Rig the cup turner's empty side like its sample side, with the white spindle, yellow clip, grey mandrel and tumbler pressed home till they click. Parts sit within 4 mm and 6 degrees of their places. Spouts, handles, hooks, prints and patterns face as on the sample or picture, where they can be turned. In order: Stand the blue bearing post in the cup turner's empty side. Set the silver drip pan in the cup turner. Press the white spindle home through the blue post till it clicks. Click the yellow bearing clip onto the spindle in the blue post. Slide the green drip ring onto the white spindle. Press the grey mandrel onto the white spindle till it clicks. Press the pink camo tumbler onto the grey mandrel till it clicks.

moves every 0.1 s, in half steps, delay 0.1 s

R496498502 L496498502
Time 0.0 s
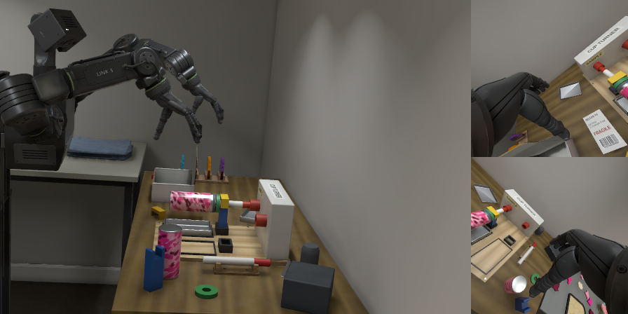C512 R470567599500600500599500517081t513490603i518589604m503590605r489590602l476588586e388545553 L483572710500600500401500483080t513510603i518411604m503410605r489410602l476412586e409524763

R500504502500502500500t500506501i500494501m500494500r500494500l500496502
R506516500500504500500t500511501i500489501m500488500r500488500l500491504e498492502
R516538495502512500500t500511501i500487501m500488500r500488500e500490504 L498500502
R523562486506520500500t500512500i500489500m500488500r500489500l500495502e502498502
R524578472508530501500t500511500i500490500m500489500r500489500l501493502
R514586455510536501500t500507500i500498500m500498500r500494500l501493502
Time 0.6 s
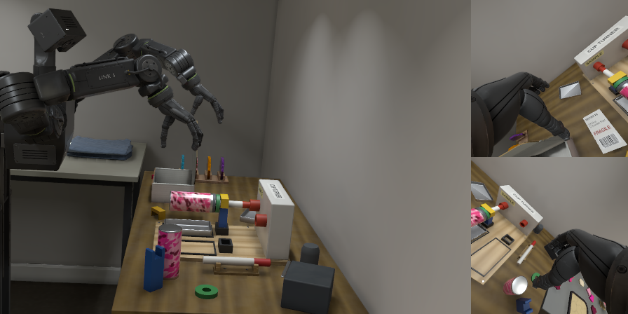C512 R473573598500600502599500511060t513503605i518574606m503576605r490576602l476579590e388544554 L482572710500600500401500483080t513510603i518411604m503410605r489410602l476412586e409524763

R501582442510540499500t501522497i500489499m500494499r500496500l500493501e475526488
R485574435510542497500t500502500i500498500m500497500e457500495
R472564432510544497500t501513498i500491499m500493499e444474502
R463558435512544497500t500492501i500503500m500500501
R461560435512542497500m500501500
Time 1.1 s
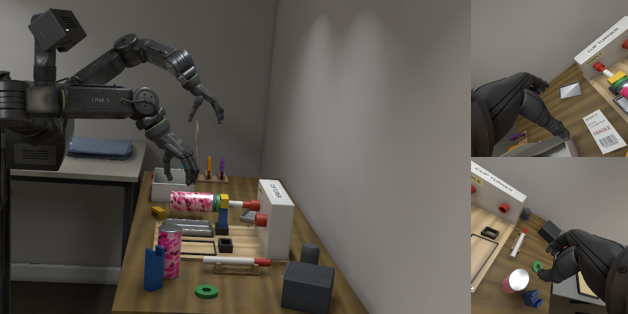C512 R474591586502599510598500480035t513518604i518565605m503567605r490569602l477570591e381546552 L483572710500600500401500483080t513510603i518411604m503410605r489410602l476412586e409524764

R459564437512542495500
R459572439510542495500
R459580441509542493500
R464586453509540493500
R473588466507534493500
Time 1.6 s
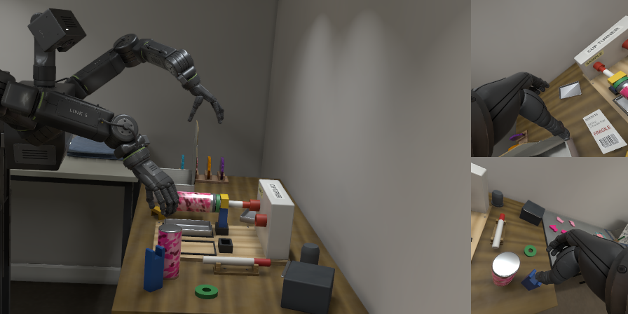C512 R466604573509598517588500453044t513512605i518568605m503568605r490568602l477570591e371541554 L483572710500600500401500483080t513510603i518411604m503410605r489410602l476412586e409524763

R485574483506524496500
R493550493504514498500
R498526500502508498500
hold
L496498502
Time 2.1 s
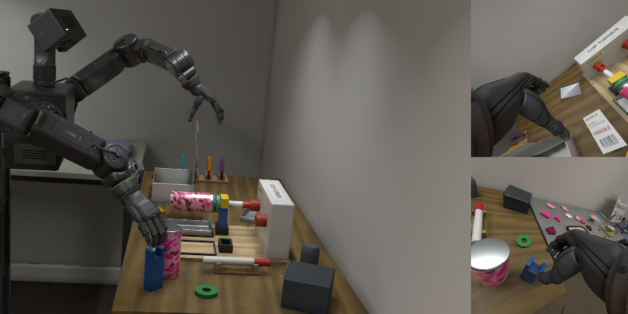C512 R463621567517597520576500435044t513511605i518568605m503568605r490568602l477570591e372546552 L483572710500600500401500483080t513510603i518411604m503410605r489410602l476412586e409524764

hold
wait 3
R496498502
R494496502
hold
hold
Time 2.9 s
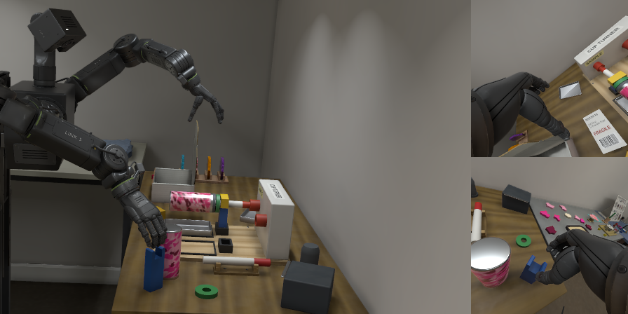C512 R462621567517596520576500435044t513511605i518568605m503568605r490568602l477570591e372546552 L483572710500600500401500483080t513510603i518411604m503410605r489410602l476412586e409524763

hold
R500504502t500504500i500497500m500497500r500497500l500495500
R500512504t500505500i500495500m500495500r500495500l500494500
R503526508i500495500r500495500
R507538509t500504499i500498500m500499500
R507546509498500500500t500512498i500494499m500498500
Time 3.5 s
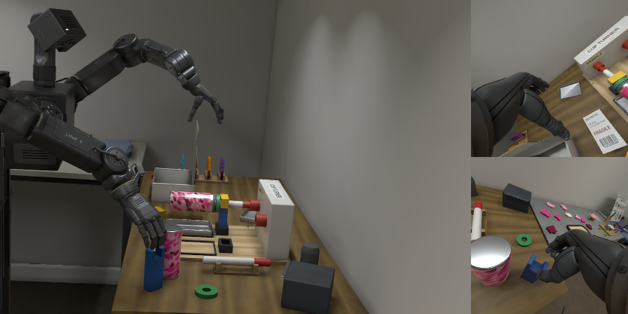C512 R463623567517596520576500435036t513515605i518563605m503563605r490564602l477565591e373548552 L483572710500600500401500483080t513510603i518411604m503410605r489410602l476412586e409524763

R507546509t500503500i500498500m500499500
R505542512t500497500i500501500
R505536510
R503526508
R500516504
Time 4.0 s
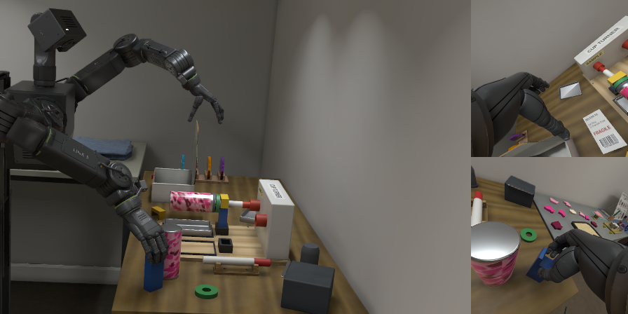C512 R465633569517597519576500435032t513518604i518562605m503562605r490563602l477564591e378554550 L483572710500600500401500483080t513510603i518411604m503410605r489410602l476412586e409524764

R498506502
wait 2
R498498502
hold
Rt500502500i500498500m500498500r500497500l500496500
Rt500504500i500496500m500496500r500495500l500494500
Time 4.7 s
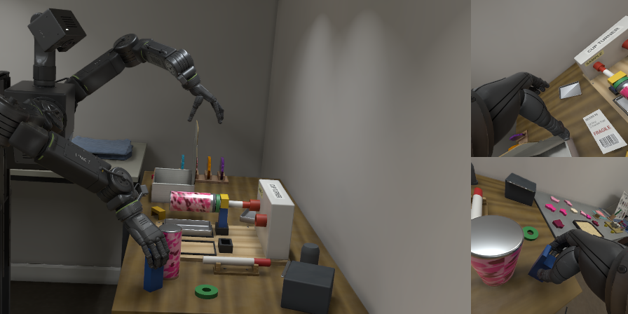C512 R465636570517597519576500435033t513517604i518562605m503562605r490563602l476564591e380556550 L483572710500600500401500483080t513510603i518411604m503410605r489410602l476412586e409524764

Ri500496500m500496500r500495500l500494500
Rt500504500i500496500m500496500r500494500l500494500
Ri500496500m500496500r500494500l501495500
Rt500503500i500496500m500496500r500494500l501495500
Rt500498500i500496500m500496500r500500499l500495500
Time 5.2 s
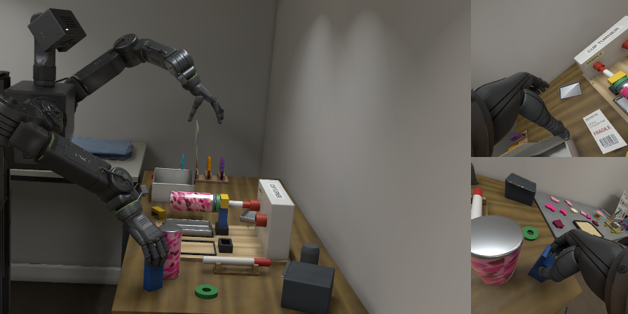C512 R465636570517597519576500435023t513521604i518556605m503556605r490555603l477555591e380556550 L483572710500600500401500483080t513510603i518411604m503410605r489410602l476412586e409524764

Ri500501500m500495500l500496500
Rt500505499i500498499m500500499r500499500l500499500
Rt501516496i500494498m500499499r500499500
Rt502524493i500489497m500497498r500498499
Rt501523493i499488497m500494498r500497499
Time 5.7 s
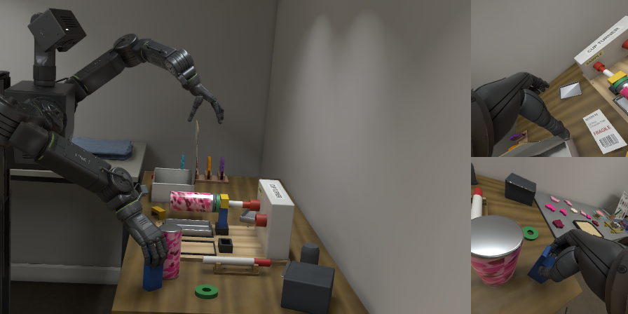C512 R465636570517597519576500435020t514522604i518555605m503555605r489554602l477551591e380556550 L483572710500600500401500483080t513510603i518411604m503410605r489410602l476412586e409524764

Ri499487496m500493498
Ri499486496
Ri500486495
hold
hold
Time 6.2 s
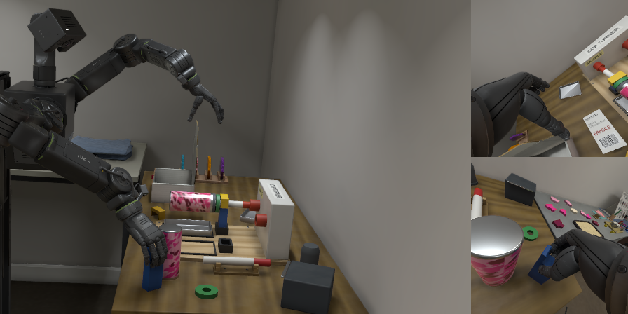C512 R465636570517597519576500435019t514523604i518555605m503554605r489553602l477551591e379556550 L483572710500600500401500483080t513510603i518411604m503410605r489410602l476412586e409524763

R498492502
R498482502
R496464502
R488446505500496500500
R467440515500488502500
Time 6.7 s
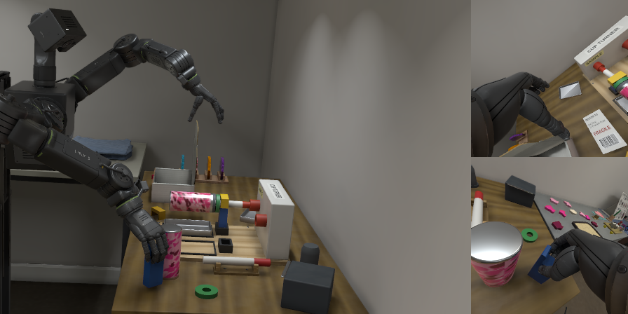C512 R465633570517597519576500435019t514523604i518555605m503554605r489553602l477551591e379554550 L483572710500600500401500483080t513510603i518411604m503410605r489410602l476412586e409524764

R446442524500480504500
R440460527500480504500
R446476524502484502500
R463488517502490502500
R477494510
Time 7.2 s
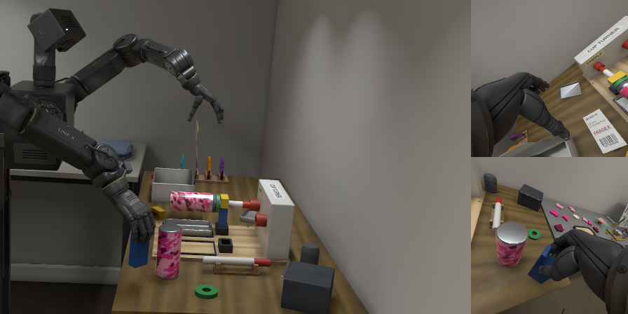C512 R454623574513597521583501445019t514523604i518555605m503554605r489553602l477551591e369543553 L482571710500600500401500483080t513510603i518411604m503410605r489410602l476412586e409524764

hold
hold
hold
hold
R498490502e500496498 L496492502e500494500
R498478500e500484498 L496478502e502482500
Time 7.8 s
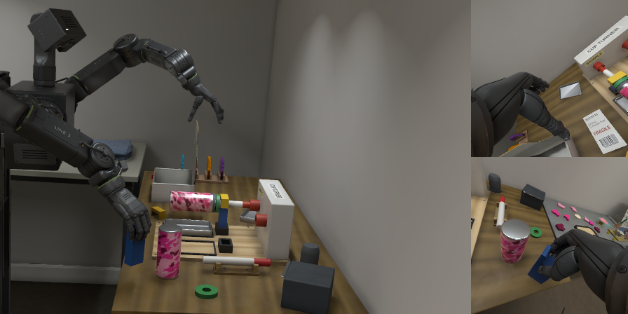C512 R453623575512597522584502446019t514523604i518555605m503554605r489553602l477551591e367542554 L483572710500600500401500483080t513510603i518411604m503410605r489410602l476412586e409524763

R498462500t500522492i499487496m501493497e502468498 L498462502e502466500
R496450500e502452500 L498450502e502452498
R496438502e500442502 L496438502e500446498
R498432502e498440504 L496434502e500444498
R498438502e500444502 L496438502e500446498
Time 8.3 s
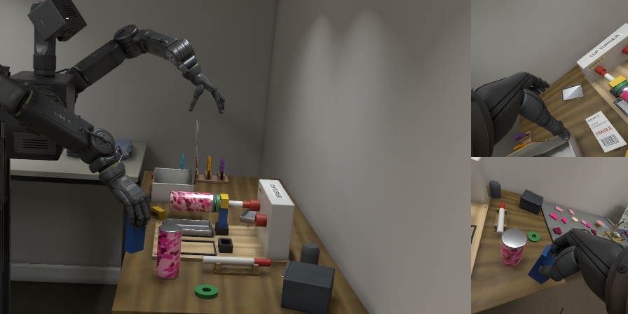C512 R453613575512597522584502446019t513523604i517555605m504554605r489553602l477551591e366534554 L483562710500600500401500483080t513510603i518411604m503410605r489410602l476412586e409516763

R498444502e502448500 L498446502e502448498
R498446502e502448500 L498448502e502448498
R498446502e502450500 L498448502e502450500
R496448500e502450500 L496450502e502450500
R496446502e500450500 L496448502e500450500
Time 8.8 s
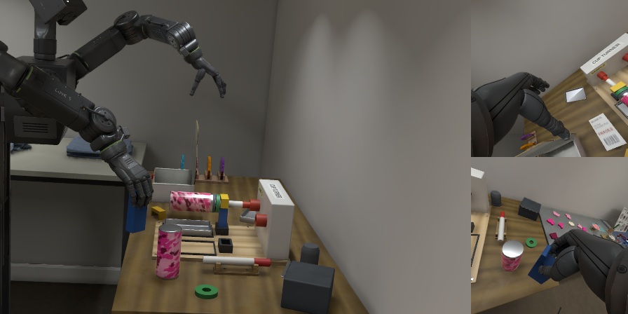C512 R453600575512597522584502446019t513523604i517555605m504554605r489553602l477551591e366521555 L483549710500600500401500483080t513510603i518411604m503410605r489410602l476412586e408504763

R496446502e502450500 L496448502e500450498
R498448502e502452500 L496450502e502452498
R498452500e504454498 L496454502e502452500
R498460500e506460496 L498460502e504454500
R498472502e506472496 L498472502e504464500
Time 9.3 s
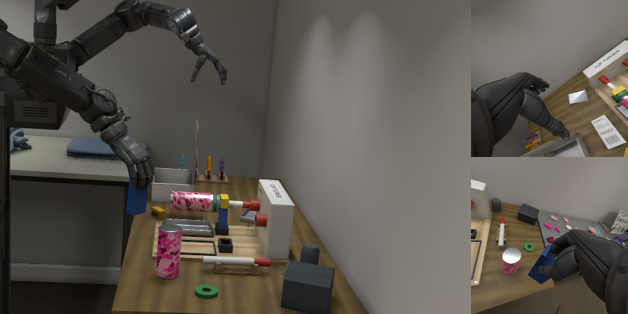C512 R453589575512597522584502446019t513523604i517555605m504554605r489553602l477551591e366510555 L483538710500600500401500483080t513510603i518411604m503410605r489410602l476412586e408493763

Re504488496
hold
hold
L496498502
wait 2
B503501500
